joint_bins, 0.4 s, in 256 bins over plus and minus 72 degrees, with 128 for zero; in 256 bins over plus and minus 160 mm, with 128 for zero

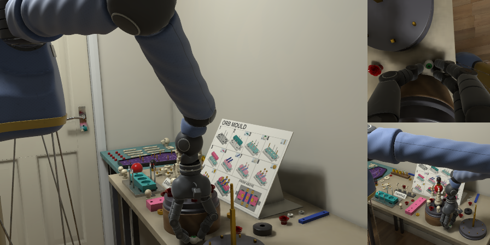R joints 90 74 -129 123 -55 -21 -33, 453 -474 26, 0 0 -100, -97 25 0, 23, tips 0 -24 176, 15 22 178, -15 22 178. Torso joints 840. Base. Camera 50 -1443 505, 37 92 -15, 92 -38 -5

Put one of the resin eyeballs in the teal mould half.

128 128 128 128 128 128 128 19 128 134 128 128 123 128 128 122 128 128 128 128 128
